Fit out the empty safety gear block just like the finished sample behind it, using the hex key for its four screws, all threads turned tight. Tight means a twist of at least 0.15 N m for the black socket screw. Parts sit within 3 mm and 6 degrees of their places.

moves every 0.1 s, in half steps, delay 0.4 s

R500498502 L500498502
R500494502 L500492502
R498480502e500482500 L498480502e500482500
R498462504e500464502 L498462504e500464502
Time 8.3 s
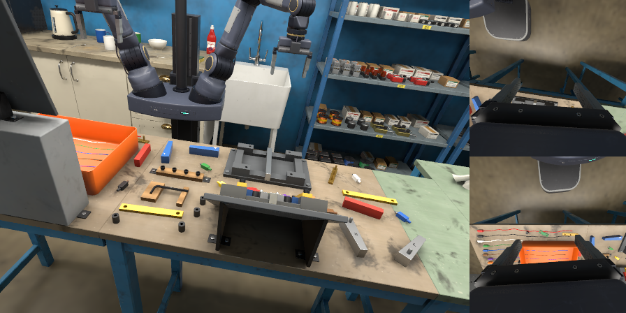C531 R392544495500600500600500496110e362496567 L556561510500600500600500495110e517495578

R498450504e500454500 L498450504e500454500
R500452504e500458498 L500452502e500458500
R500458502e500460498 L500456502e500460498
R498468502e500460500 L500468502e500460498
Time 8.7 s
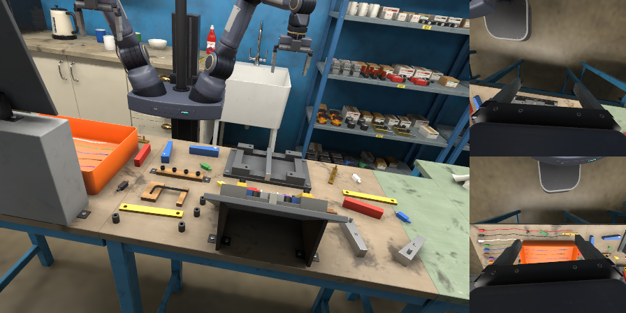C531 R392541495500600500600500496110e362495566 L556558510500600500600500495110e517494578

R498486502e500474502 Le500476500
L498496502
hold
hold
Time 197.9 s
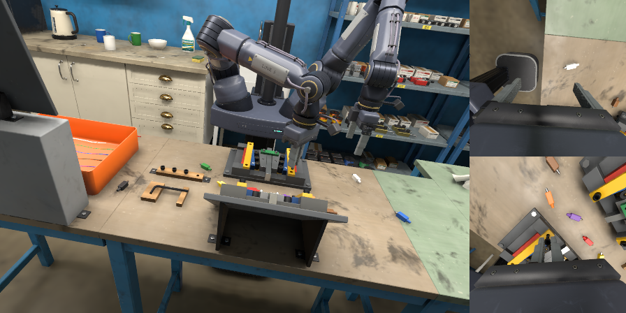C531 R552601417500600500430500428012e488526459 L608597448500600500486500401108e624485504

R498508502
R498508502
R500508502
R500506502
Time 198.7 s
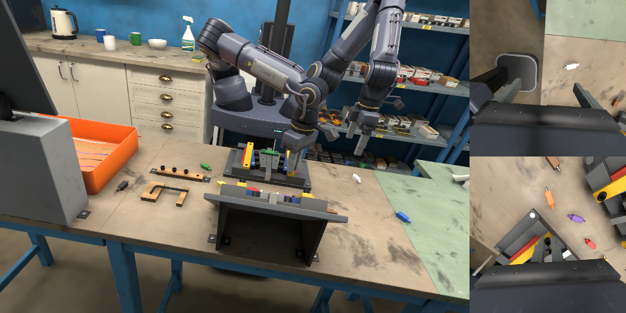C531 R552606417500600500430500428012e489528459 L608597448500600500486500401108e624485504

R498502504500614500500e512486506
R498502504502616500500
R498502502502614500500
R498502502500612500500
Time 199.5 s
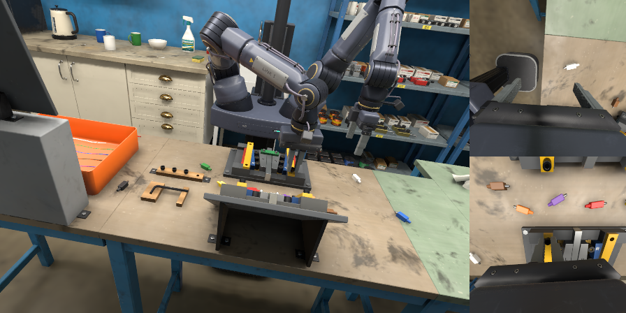C531 R553606417501600500401501515012e491524461 L608597448500600500486500401108e624485504

R496502502500614500500
R496502504502614500500
R496502504502614500500
R496502504502614502500
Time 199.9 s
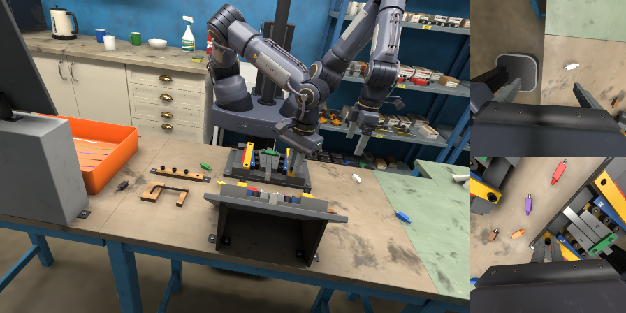C531 R553606417501600500456501590012e496518464 L608597448500600500486500401108e624485504

R494500504502614502500
R494500504500614500500
R494500506500614500500e520488510
R496500506502614500500
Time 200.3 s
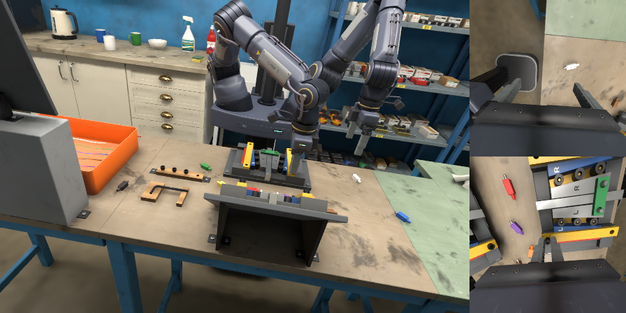C531 R553606416501600500527500596012e500515466 L608597448500600500486500401108e624485504

R496500506502614500500
R496500506502614500500
R496500506502616500500
R496500506502616500500
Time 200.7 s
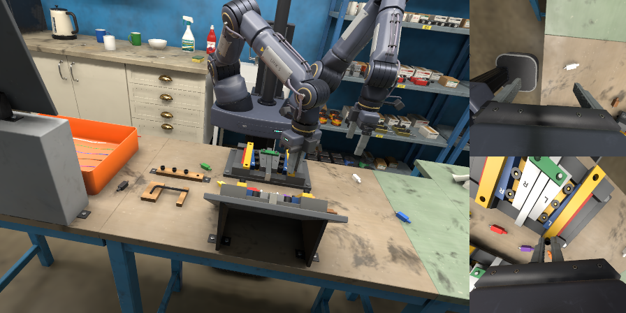C531 R553606416500600499594500534012e506511469 L608596448500600500486500401108e624485504

R496500506500612500500
R498500506500612500500
R498500506502616500500
R498500506502616500500
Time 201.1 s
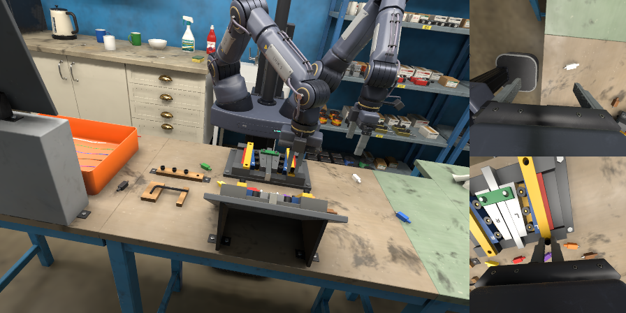C531 R552606416500600500588500452012e513509472 L608597448500600500486500401108e624485504

R498500506500614500500
R498500506500612500500
R498500506500612500500e530502512
R498500506500610500500
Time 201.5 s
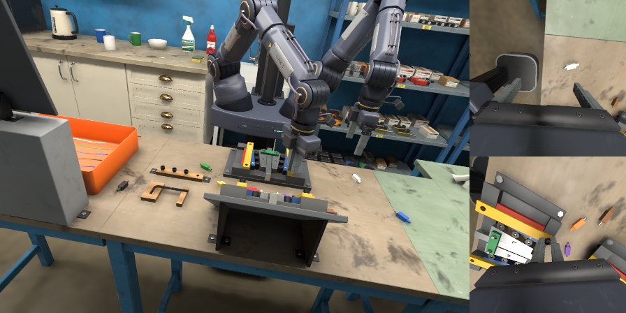C531 R552606416500600500523500403012e519508476 L608597448500600500486500401108e624485504

R498502504502600500500
R498502504502588502500e558516522
R498502504500572502500e572522532
R498500504500538500500
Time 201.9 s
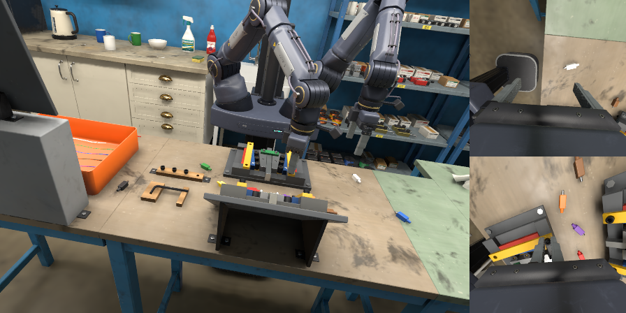C531 R552606417500600500442500419012e526507480 L608597448500600500486500401108e624485504

R498500504500512500500
hold
hold
R498500504500500500510
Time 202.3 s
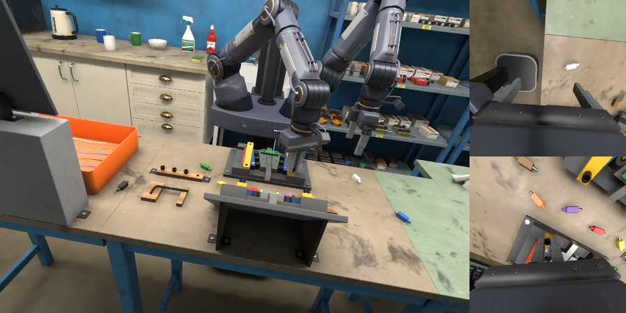C531 R552606417500600500408500461012e535510484 L608597448500600500486500401108e624485504

R498500504500500500507
hold
R498500502
R498496500500492500500e508504502
R498486502500480500500e512502506
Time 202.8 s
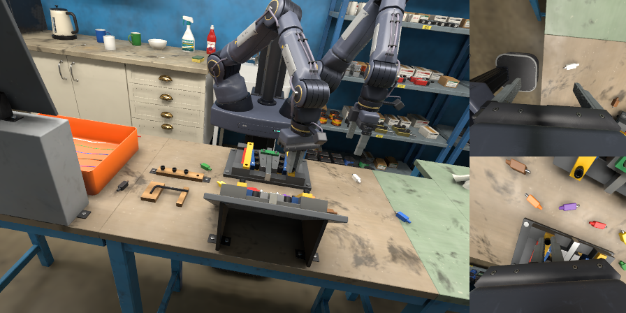C531 R552606417500600500406500467012e536510484 L608597448500600500486500401108e624485504

R494476502500460500506e500494508
R482466502500430500500
R462466500500408500500
R438478502500396500500
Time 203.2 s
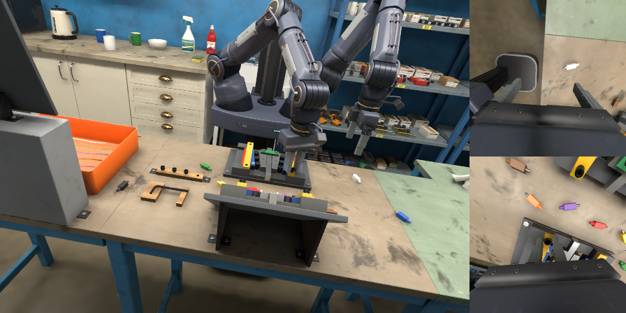C531 R552606417500600500406500465019e537510485 L608596448500600500486500401108e624485504

R418490503500392500500
R408496501500390500500
R406498501500390500500
R406498503500388500500
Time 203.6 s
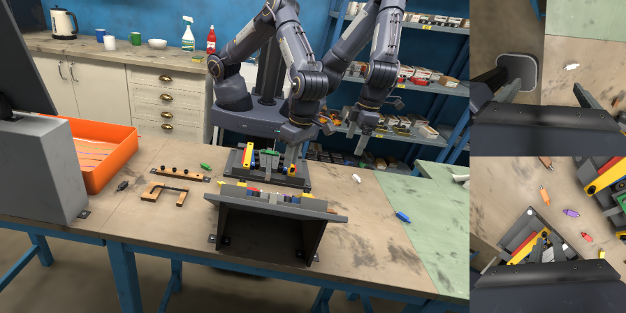C531 R547600417500600500440500420025e529505485 L608597448500600500486500401108e624485504

R408498503500390500500
R408498501500392500500
R406498501500390500500
R404498501500388500500
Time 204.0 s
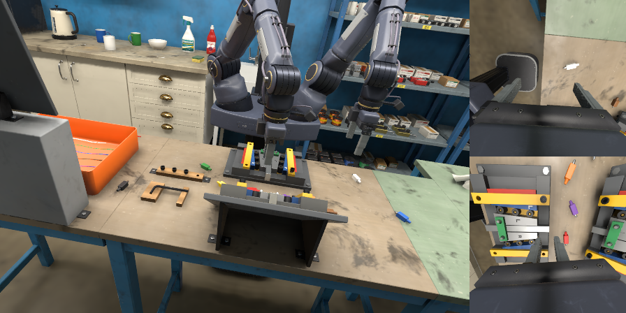C531 R527599417500600500518500402025e511499482 L608597448500600500486500401108e624485504

R408500503500392500500
R406500503500388500500
R408498501500390500500
R408498501500392502500
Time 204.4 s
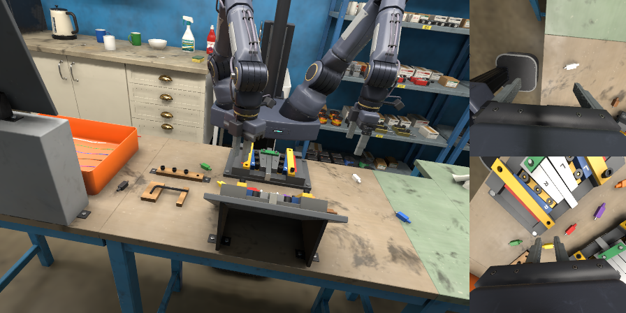C531 R508599416500600500584500446025e492497481 L608597448500600500486500401108e624485504

R414502501500396502500
R430512502500408500500
R448522502500426500500
R474528502500456500500
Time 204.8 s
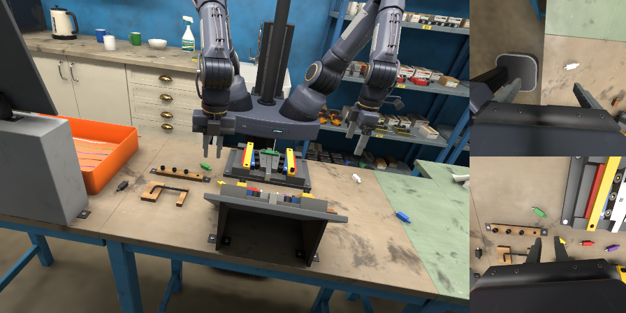C531 R490599416501600500599500515025e479498482 L608596448500600500486500401108e624485504

R494528502500480500500
R500520502
R500512502
hold
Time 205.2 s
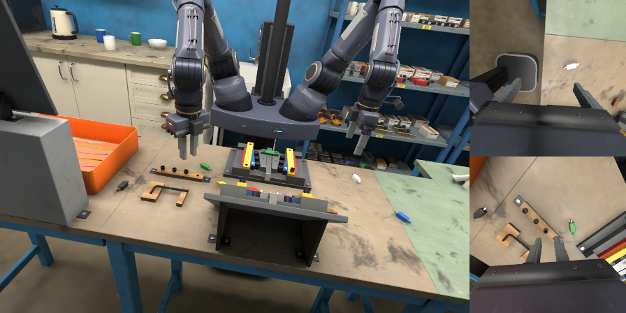C531 R475602416500600500568500574025e467502483 L608596448500600500486500401108e624485504

hold
hold
hold
hold
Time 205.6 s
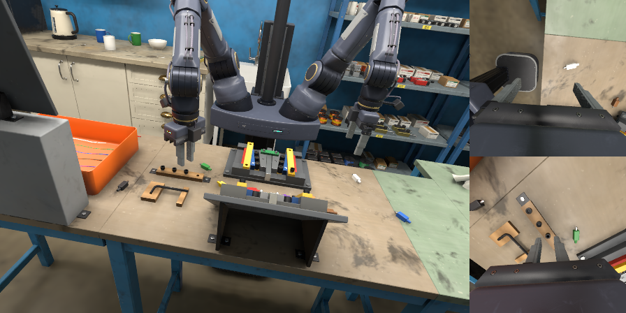C531 R474607416500600500561500579025e466504481 L608596448500600500486500401108e624485504

hold
hold
R502498502
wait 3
R502510500
R504520500
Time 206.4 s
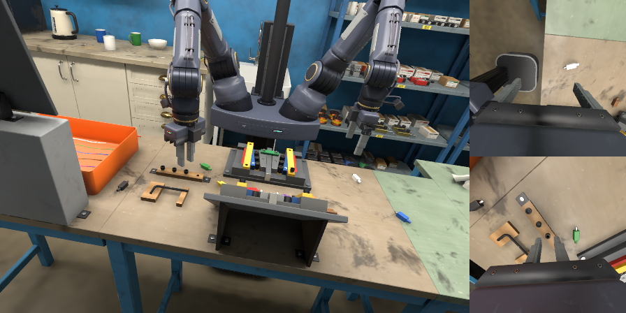C531 R474607416500600500561500579025e466504481 L608596448500600500486500401108e624485504

R502530500
R500532500
R500528502
R500522502
R500510502
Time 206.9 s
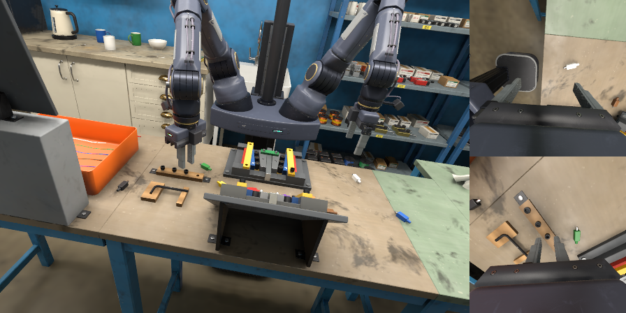C531 R475609416500600500561500579025e466505480 L608596448500600500486500401108e624485504

hold
hold
R500498502498500500475
hold
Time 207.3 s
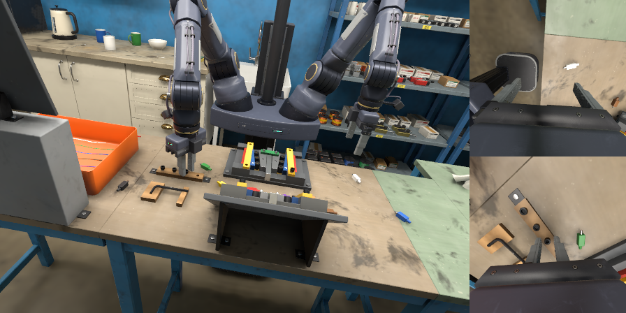C531 R475615416500600500561500579025e466508477 L608596448500600500486500401108e624485504

hold
hold
hold
hold
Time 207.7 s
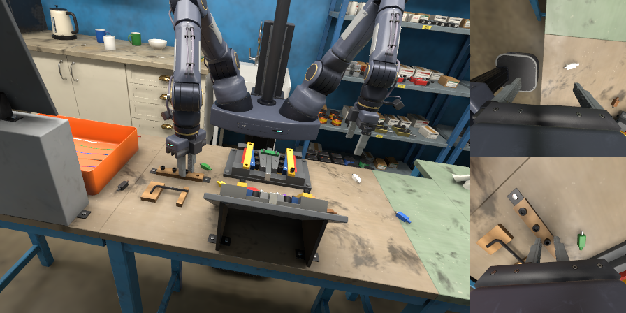C531 R475616416500600500561500579024e466508477 L608596448500600500486500401108e624485504

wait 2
R500488502500490500500
R500476502500476500500
R500456502500456500500
R500440502500438500500
R504432504500424500500
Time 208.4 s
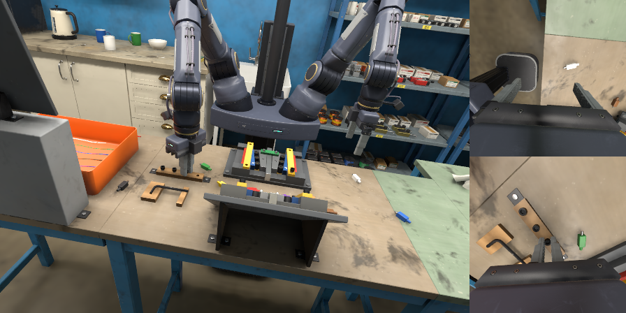C531 R475615416500600500560500580012e466507477 L608596448500600500486500401108e624485504

R512434508500420500500
R536448516500414500500
R564464528500410500500
R592480539500404502500
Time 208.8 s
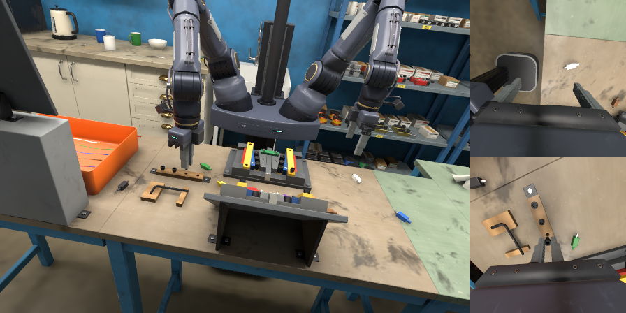C531 R475605416500600499527500596012e463504482 L608596448500600500486500401108e624485504

R608490547500400500500
R614494549500402500500
R616494549500402500500
R618496549500400500500
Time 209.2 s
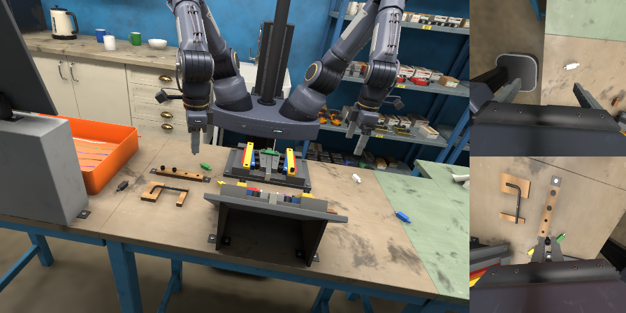C531 R482596419501600500471500596012e462501486 L608596448500600500486500401108e624485504

R618496549502400498500
R618494549502400498500
R618494549500400500500
R618494551500398500500
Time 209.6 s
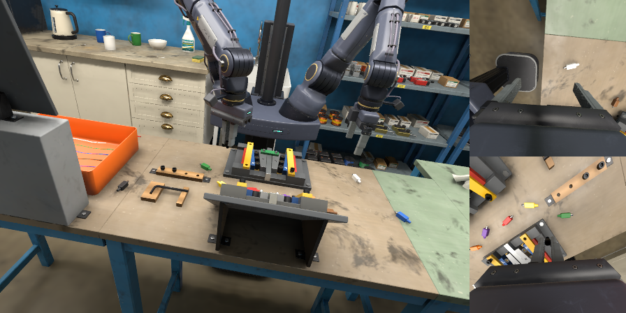C531 R510594430500600500409500542012e468499485 L608596448500600500486500401108e624485504

R614496549500402498500
R598500543500416498500
R582506535500430498500
R550516524500456498500
